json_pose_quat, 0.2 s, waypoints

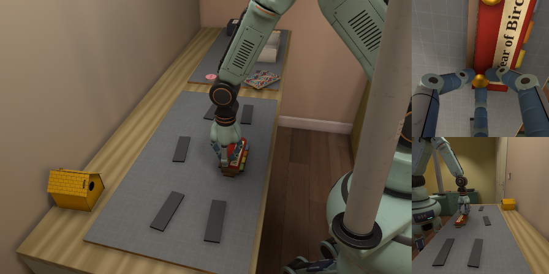R 323 257 52, 0 0 -100, -93 -37 0, 17, tips 0 -17 146, 14 8 145, -14 9 145. Base. Camera -254 610 690, 70 -35 -63, -48 -88 -5
{"arm": {"position": [0.323, 0.257, 0.052], "rotation": [0.001, 0.829, -0.559, -0.002], "gripper": 0.017, "thumb": [0.000, -0.017, 0.146], "index": [0.014, 0.008, 0.145], "middle": [-0.014, 0.009, 0.145]}, "base": [0.000, 0.000, 0.000]}

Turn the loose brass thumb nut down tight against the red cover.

{"arm": {"position": [0.323, 0.257, 0.051], "rotation": [-0.001, 0.677, -0.736, 0.000], "gripper": 0.002, "thumb": [0.000, -0.002, 0.138], "index": [-0.003, -0.002, 0.135], "middle": [0.002, -0.002, 0.135]}}
